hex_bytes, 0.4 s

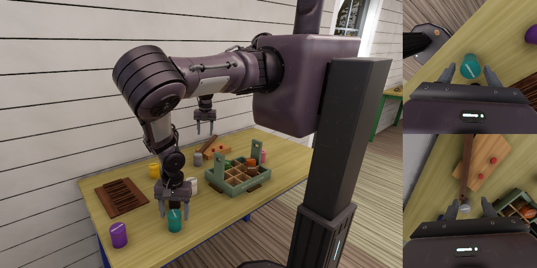R 19 422 1089, 0 100 0, 99 0 -14, 53. L -89 519 589, 0 100 -1, -99 0 14, 68. Base. Camera 575, 0 37 93, 100 0 0

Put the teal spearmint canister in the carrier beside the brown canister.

80080080080080080083B8008008008008008009A4800800800
